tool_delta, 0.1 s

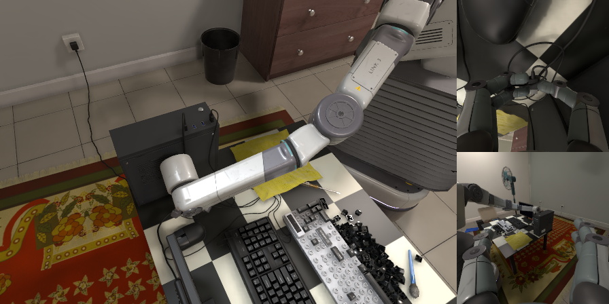R 203 349 1204, -28 7 -96, -96 -3 28, 126, tips 0 -75 146, 12 74 147, -12 74 147. L -61 805 419, 11 97 21, -89 0 46, 11, tips 0 16 129, 12 -14 129, -12 -12 131. Camera 839, 4 80 60, 100 -5 0

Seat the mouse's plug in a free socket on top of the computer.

R499500500500500500500 L492500489500500500489t500493497i500505498m500507497
